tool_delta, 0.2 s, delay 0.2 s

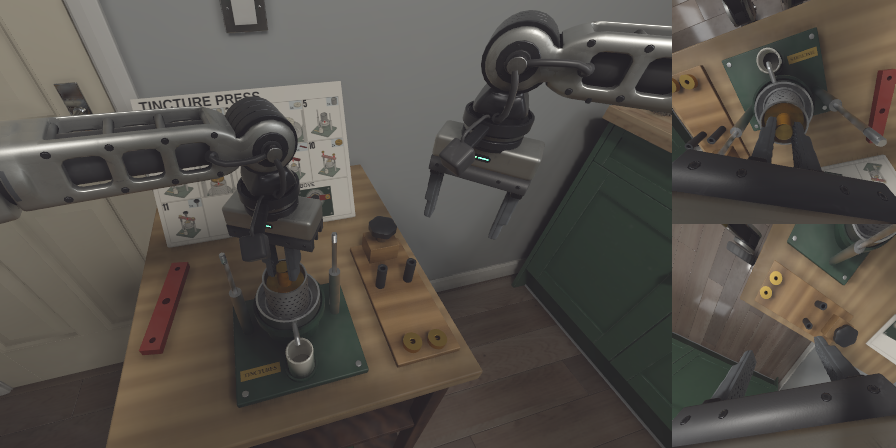R 174 299 337, 0 100 0, -86 0 50, 78. L -76 365 300, 0 100 0, -97 0 26, 21. Base. Camera 1316, 0 68 73, 100 0 0

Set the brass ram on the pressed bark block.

L499499501500500500515 B500500500
